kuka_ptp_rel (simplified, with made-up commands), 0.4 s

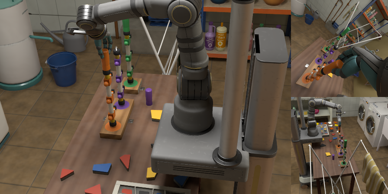R joints 83 -3 78 107 -35 79 103, 392 -126 367, 0 0 -100, -18 -98 0, 22, tips 13 22 104, 19 57 105, 4 56 105. Torso joints 589. Base. Camera -20 1079 1069, 18 -79 -58, -98 -19 -4

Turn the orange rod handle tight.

PTP_REL {A1 -11.64, A2 -13.17, A3 -19.28, A4 7.56, A5 11.23, A6 -16.76, A7 -25.09}
GRIP(27.9)
SET_thumb({thumb_x -1.1, thumb_y -11.8, thumb_z 2.4})
SET_index({index_x 0.6, index_y 7.9, index_z 0.6})
SET_middle({middle_x -0.1, middle_y 7.7, middle_z 1.1})
